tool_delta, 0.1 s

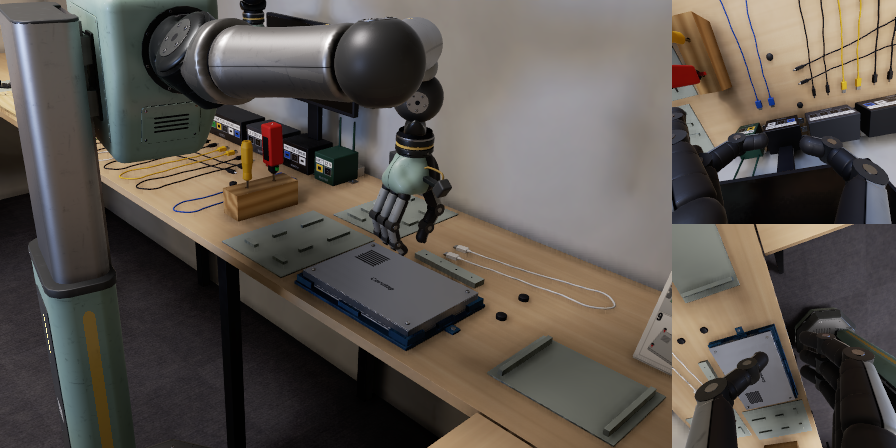R 131 498 1028, 0 100 -1, -87 0 -50, 36, tips 0 -28 145, 23 26 146, 0 26 147, -23 26 147. L -217 456 1957, 1 100 -1, -42 1 91, 32, tips 0 26 129, 23 -102 129, 0 -24 130, -23 -99 133. Base. Camera 1532, 1 42 91, 100 -2 0

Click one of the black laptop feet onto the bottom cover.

R502500501500499500499t500500500i500500500m500500500r500500500 L499498499500500500501t500500500i500499500m500499500r500496496 B502517500
